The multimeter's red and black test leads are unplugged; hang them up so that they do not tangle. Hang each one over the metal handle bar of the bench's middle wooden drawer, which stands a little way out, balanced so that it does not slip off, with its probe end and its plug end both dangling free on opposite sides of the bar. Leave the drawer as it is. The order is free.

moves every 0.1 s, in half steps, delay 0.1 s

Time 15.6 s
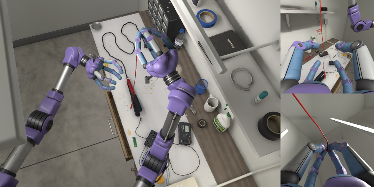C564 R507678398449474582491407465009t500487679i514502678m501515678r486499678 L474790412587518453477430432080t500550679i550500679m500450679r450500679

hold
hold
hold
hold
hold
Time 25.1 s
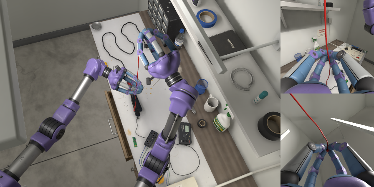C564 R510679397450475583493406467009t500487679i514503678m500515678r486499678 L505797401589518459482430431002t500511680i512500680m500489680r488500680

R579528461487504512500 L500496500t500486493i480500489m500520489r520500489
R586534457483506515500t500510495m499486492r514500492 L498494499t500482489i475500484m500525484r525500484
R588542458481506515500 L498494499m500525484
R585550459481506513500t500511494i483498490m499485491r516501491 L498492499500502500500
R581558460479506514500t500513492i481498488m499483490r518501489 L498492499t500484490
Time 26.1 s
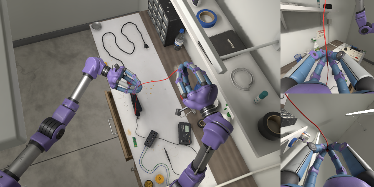C564 R550706377464494593516401500008t500488679i514503678m500514677r487498678 L504794401589518458481430431000t500509680i510499680m500490680r490499680

R543596481473506515500 L496486499
R535600485471504516500 L496482499499502498500
R528602487471504514500 L494482500
R520602489472504513500 L494482500500502500500
R514604492473504515500 L493482498
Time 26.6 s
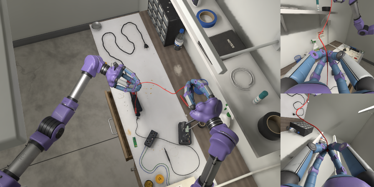C564 R561733372468513594531408523008t500488679i514503678m501514677r487498678 L502789401588517457480430431000t500509680i510499680m500490680r490499680

R511606495473502517500 L494480500500502500500
R506608498473502517500 L492482500
R500606500475502517500 L492478500500502500500
R494606502475502517500t500512493i483496490m499484491r517502490 L491480498
R492608502476502519500t500513492i481496488m499482489r519502488 L493478498
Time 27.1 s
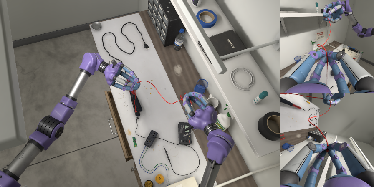C564 R563762371467529590545421542008t500488678i514503678m501514677r487498678 L500784400588517455479430431000t500509680i510499680m500490680r490499680

R486606504478502518500t500509495i487496493m499488494r513502493 L493480498500502500500
R483606506480504520500 L494480500
R477606508481504522500i487496492m499488493 L492478500
R475604508483502521500 L492480500
R470602512485502521500r513502492 L493482498
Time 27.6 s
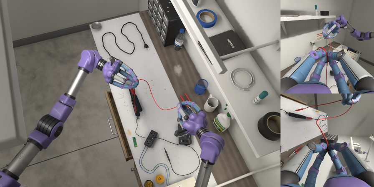C564 R559791372463540584559441554008t500487679i514502678m500515678r486499678 L498779400587517454478430432000t500509680i510499680m500490680r490499680

R467602515485504522500 L496482499500502500500
R463600516485506522500 L496482499
R459598517486504524500 L494482500
R453596518488504524500t500510494i485497492m499487493r514502492 L493486498
R450594521488506524500i486497492m499488493r513502492 L496486499
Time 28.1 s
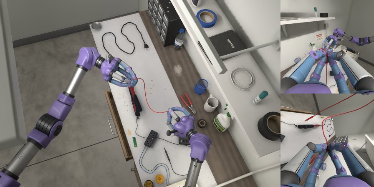C564 R550818376457542580572462558008t500487679i514502678m500515677r486499678 L497774400587518454478430432000t500509680i510499680m500490680r490499680

R444590525488506526500 L496488499
R441586528491506527500 L496488499
R435582529492508527500 L496490499
R431576530492508527500 L496490499
R428574533493508529500t500511494i484496491m499486492r515502491 L496490499
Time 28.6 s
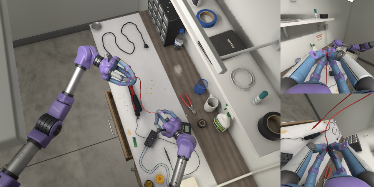C564 R534842383452538579581486556008t500487679i514502678m500515677r486499678 L496771400587518454478430432000t500509680i510499680m500490680r490499680

R424570534493508529500t500510494i486496492m499488493r513502492 L498492501
R422568535493510529500m499487493r514502492 L498494501
R424566534492510527500t500512493i484496490m499485491r516502490 L498494499
R429560531494508524500t500510494i485496492m499487493r514502492 L498494499
R440554524495508520500t500511494i483496490m499486492r516502491 Li476501485
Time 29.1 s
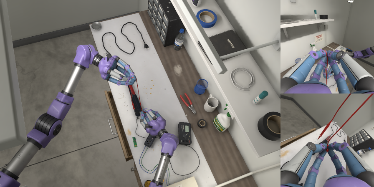C564 R514860392449529581586512550008t500487678i514502678m500514677r487498678 L495769400587518454478430432000t500509680i510499680m500490680r490499680

R458544515496506516500t500512493i482495489m499487492r514504492 L498492501
R473536509494504510500t500513493i480495488m498486492 L498490501
R488526503t500513492i480494487r513505492
R497520497
Ri480493488m498488493
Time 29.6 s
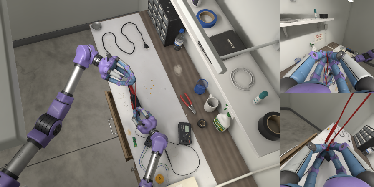C564 R503867397449524582585526545004t500488678i514504678m502511676r490497676 L495769399587519454479430432000t500508679i508497679m498488681r489499680

hold
hold
hold
Rt501514492i479492487m497489494r511505493
hold
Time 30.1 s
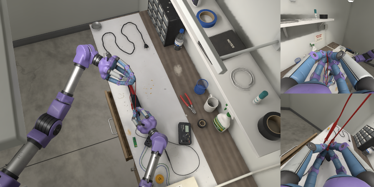C564 R503868397449525582585526545004t500488678i515503678m502511676r491498676 L495769399587518454479430432000t500508679i508497679m498488681r489499680

hold
Rt501514491i479491486
hold
Rt501515491
Rt501515491
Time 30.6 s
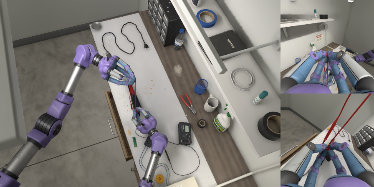C564 R503868397449525582585526545004t500488678i515503678m502511676r491498676 L495769399587518454479430432000t500508679i508496679m498488681r489499680

Rt501514492m497490494r510504494
Rt502515491i478490486
R500500500500500500500t502515491
Rt502515491
Rt502515491m498490494
